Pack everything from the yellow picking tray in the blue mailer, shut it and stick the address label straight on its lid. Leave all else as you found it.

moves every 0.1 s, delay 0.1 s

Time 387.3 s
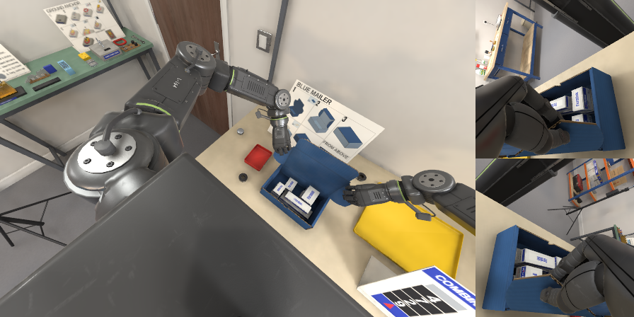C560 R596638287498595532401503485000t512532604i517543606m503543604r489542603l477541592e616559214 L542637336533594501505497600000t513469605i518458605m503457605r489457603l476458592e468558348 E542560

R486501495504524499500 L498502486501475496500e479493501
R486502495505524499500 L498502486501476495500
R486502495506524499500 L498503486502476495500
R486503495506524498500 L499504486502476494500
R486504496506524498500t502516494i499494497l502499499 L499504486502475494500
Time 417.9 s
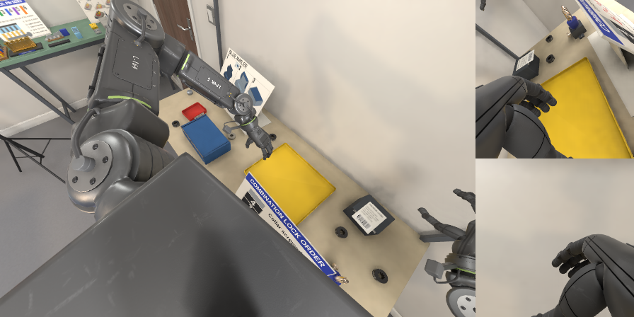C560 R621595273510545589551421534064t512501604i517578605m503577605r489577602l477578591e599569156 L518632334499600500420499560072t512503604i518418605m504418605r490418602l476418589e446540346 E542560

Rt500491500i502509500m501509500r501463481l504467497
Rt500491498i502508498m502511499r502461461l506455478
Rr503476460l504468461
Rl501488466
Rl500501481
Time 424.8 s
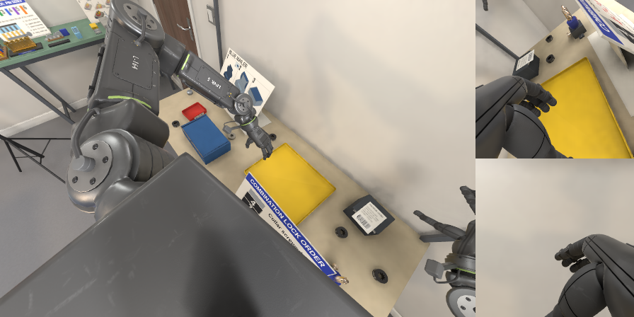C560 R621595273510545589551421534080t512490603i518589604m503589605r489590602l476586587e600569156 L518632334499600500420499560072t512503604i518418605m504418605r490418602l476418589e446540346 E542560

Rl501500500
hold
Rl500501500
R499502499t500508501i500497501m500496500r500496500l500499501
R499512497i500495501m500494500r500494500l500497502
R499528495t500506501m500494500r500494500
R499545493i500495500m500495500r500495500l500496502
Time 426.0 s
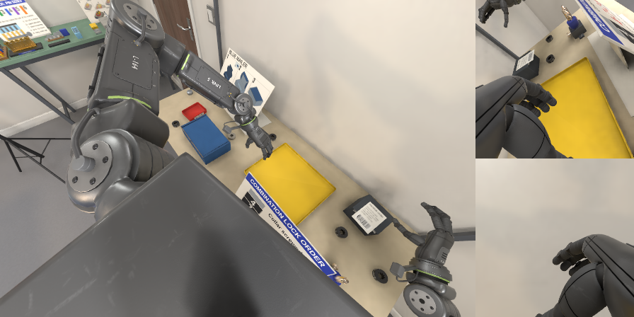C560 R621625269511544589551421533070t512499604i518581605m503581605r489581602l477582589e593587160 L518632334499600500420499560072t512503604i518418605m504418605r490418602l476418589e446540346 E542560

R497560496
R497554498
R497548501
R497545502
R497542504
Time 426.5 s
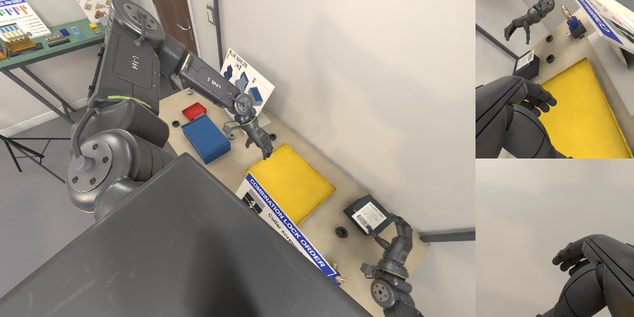C560 R621647268510544589551421533070t512498605i518581605m503581605r489581602l477582589e588600169 L518632334499600500420499560072t512503604i518418605m504418605r490418602l476418589e446540346 E542560

R498539504
R498532503
R498526503
R499520502
R499515501
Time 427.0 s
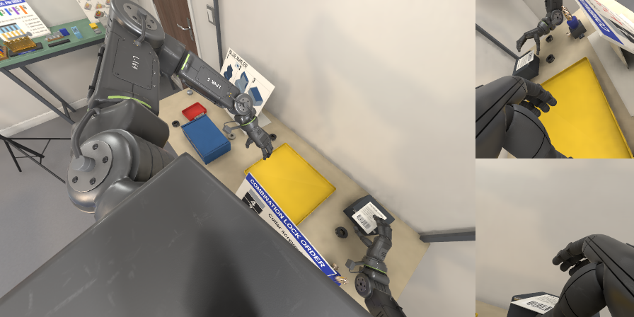C560 R620662270510544589551421533070t512498605i518581605m503581605r489581602l477582589e585608179 L518632334499600500420499560072t512503604i518418605m504418605r490418602l476418589e446540346 E542560

R500509500
R499504500
hold
hold
R500499499
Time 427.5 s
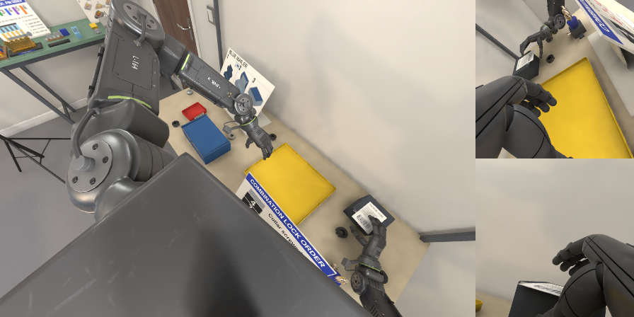C560 R620665270511544589551421534070t512498605i518581605m503581605r489581602l477582589e584609181 L518632334499600500420499560072t512503604i518418605m504418605r490418602l476418589e446540346 E542560

R502499497
R504499496
R504500496
hold
hold
hold
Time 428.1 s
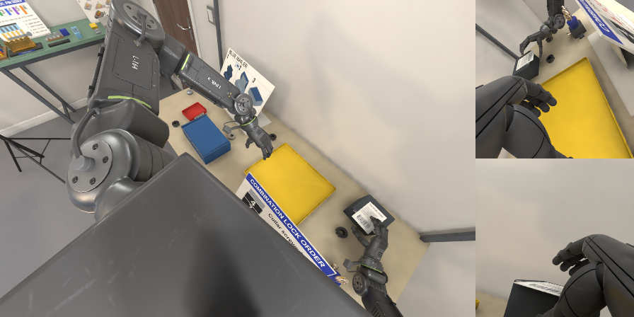C560 R621665269511545589551421534070t512498605i518581605m503581605r489581602l477582589e584608181 L518632334499600500420499560072t512503604i518418605m504418605r490418602l476418589e446540346 E542560

hold
hold
R499499500
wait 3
Rt501508501i500494501m500494500
Rt501512502i501494501m499496501
Ri502494501m499496501
Rt501511501i502494501m499496501
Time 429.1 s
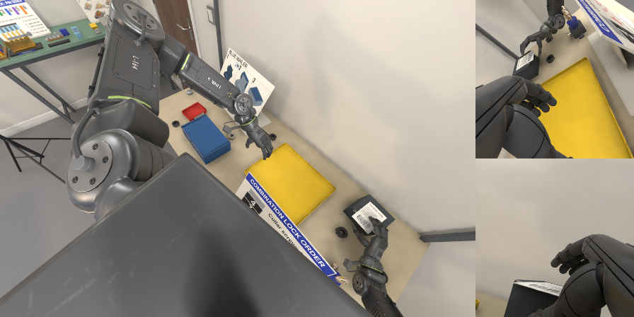C560 R621665270511545589551421534056t513508606i519575606m503577606r489581602l477582589e584609181 L518632334499600500420499560072t512503604i518418605m504418605r490418602l476418589e446540346 E542560

Rt501511500i502494500m500495500
Rt501511500i501494500m500495500
Rt501511499i500494500m500495500
Rt501511499i499494500m500496500
Rt502511499i499494500m500496500
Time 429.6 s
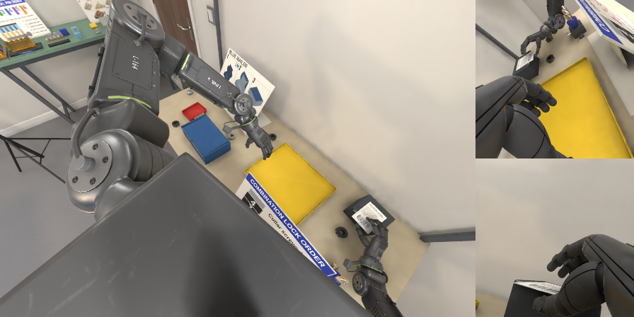C560 R621665270511545589551421534029t515525606i520564607m502569606r489581602l477582589e584608181 L518632334499600500420499560072t512503604i518418605m504418605r490418602l476418589e446540346 E542560

Rt502510498i499494499m500496500
Rt502511498i500494499m500496500
Rt501510497i500494499m500496500
Ri500495499m500496500
Ri499495499m500496500
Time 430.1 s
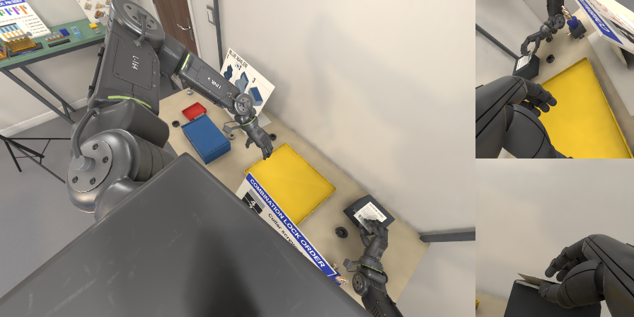C560 R621665270511545589551421534007t517539603i519555605m502562606r489581602l477582589e584608181 L518632334499600500420499560072t512503604i518418605m504418605r490418602l476418589e446540346 E542560

Rt501503498i499498500
Rt501503499i499495499m500497501
Rt501503499i500495499
Rt500503499m500497501
Rt499503499i500495499m501497500
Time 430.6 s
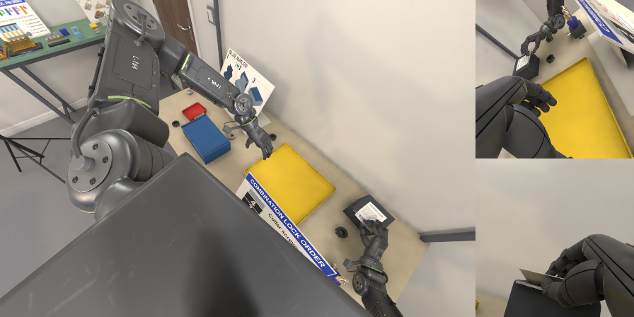C560 R621665270511545589551421534002t518541602i519553605m502559607r489581602l477582589e584608181 L518632334499600500420499560072t512503604i518418605m504418605r490418602l476418589e446540346 E542560

Rt498502499m501496500
Ri499495498m500496499
Rm500496499
Rm500495499
hold
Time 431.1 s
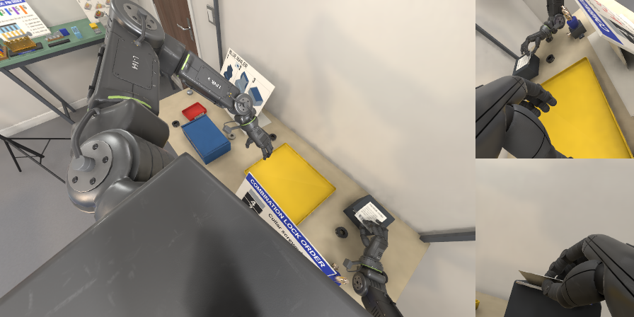C560 R621665270511544589551421534000t516540602i518551604m503554607r489581602l477582589e584609181 L518632334499600500420499560072t512503604i518418605m504418605r490418602l476418589e446540346 E542560

Rt499504498
hold
hold
R500495499e505496498
R500489499
R501481499
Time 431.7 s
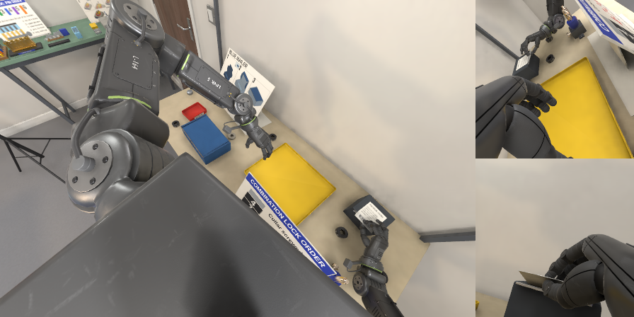C560 R621663270511545589551421534000t515540602i518550604m503552606r489581602l477582589e585607180 L518632334499600500420499560072t512503604i518418605m504418605r490418602l476418589e446540346 E542560

R501474500t499506498
R503463501t499507497
R504454502t498508497
R504445504m500498500
R502440505t498506497i500496499
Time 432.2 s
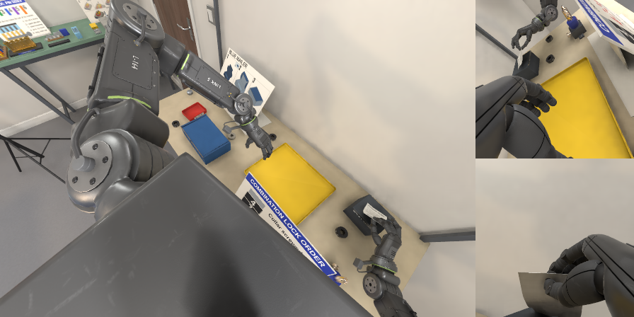C560 R623648271511545589551421534000t514543601i518551604m503552606r489581602l477582589e589600171 L518632334499600500420499560072t512503604i518418605m504418605r490418602l476418589e446540346 E542560

R499436507t497504498m500498499e512472478
R496434507e512472480
R494432508e510473482
R493431508e509474484
R493430508e509475487
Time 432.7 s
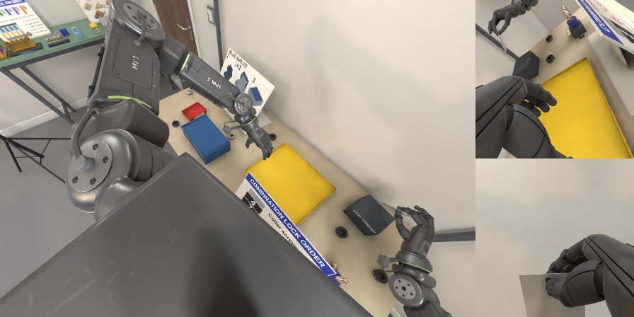C560 R622620274511545589552421534000t513543601i518551604m503552606r489581602l477582589e594588162 L518632334499600500420499560072t512503604i518418605m504418605r490418602l476418589e446540346 E542560

R493432508e510475491
R493440507e510477494
R494452506e510480497
R495470504
R497484502
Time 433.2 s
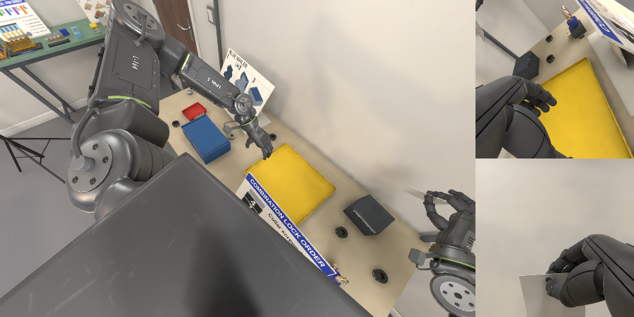C560 R620597277511545589551421534000t512543601i518551604m503552606r489581602l477582589e598578159 L518632334499600500420499560072t512503604i518418605m504418605r490418602l476418589e446540346 E542560

hold
hold
hold
hold
B500501500
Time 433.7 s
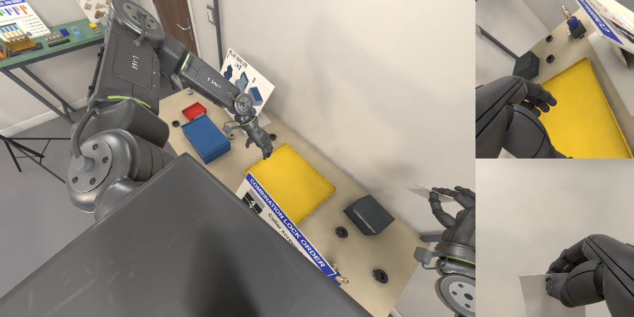C560 R620596278511545589551421534000t512543601i518551604m503552606r489581602l477582589e598578159 L518632334499600500420499560072t512503604i518418605m504418605r490418602l476418589e446540346 E542560

B499505499
B498512498
B497518496
B496524495
B495530495
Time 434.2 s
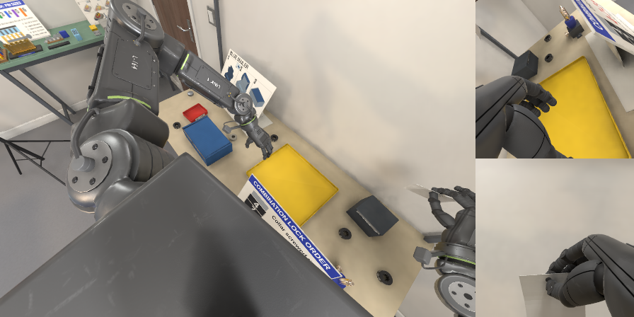C559 R619596278511545589551421533000t512543601i518551604m503552606r489581602l477582589e599578159 L518632334499600501420499560072t512503604i518418605m504418605r490418602l476418589e446540346 E542560

B495535494
B494540492
B493545491
B492549491
B492553490
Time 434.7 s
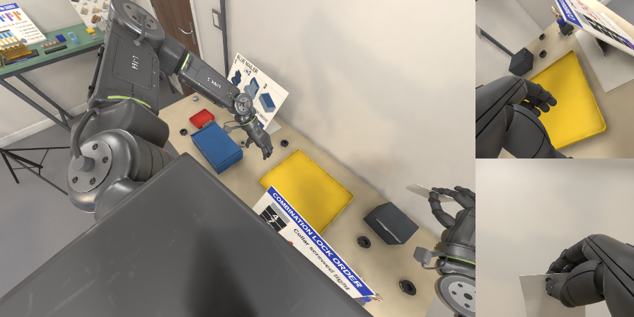C560 R620596278511545589551421533000t512543601i518551604m503552606r489581602l477582589e597578159 L518632334499600500420499560072t512503604i518418605m504418605r490418602l476418589e445540347 E542560

B491557489
R498499500 B490560488
B490563488
B490565488
B490566488
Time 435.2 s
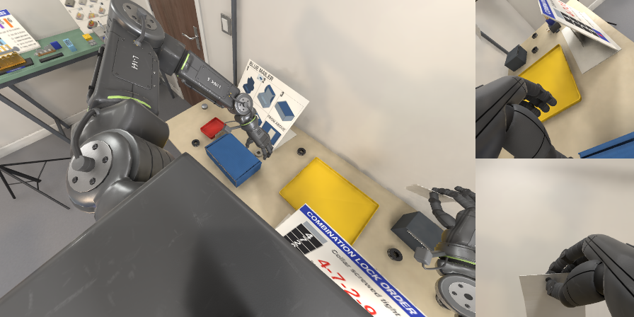C560 R620596278511545589551421533000t512543601i518551604m503552606r489581602l477582589e598578159 L518632334499600500420499560072t512503604i518418605m504418605r490418602l476418589e446540346 E542560

B490566487
B490566487
B490566487
B490566488
B490565488
